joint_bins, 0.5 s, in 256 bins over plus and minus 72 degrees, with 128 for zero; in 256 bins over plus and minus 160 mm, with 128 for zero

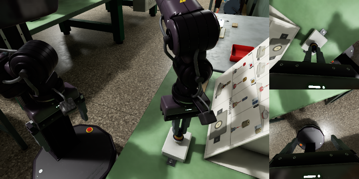R joints -12 -9 -11 120 -30 -113 38, 362 -101 119, 0 0 -100, 0 -100 0, 110. L joints 84 10 -114 52 -66 10 93, 590 108 80, 0 0 -100, -68 -73 0, 14. Torso joints 794. Base. Camera 696 -209 490, -50 59 -63, 79 62 -4

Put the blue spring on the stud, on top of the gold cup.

128 128 128 128 128 128 128 255 127 127 128 126 129 128 127 67 128 128 128 128
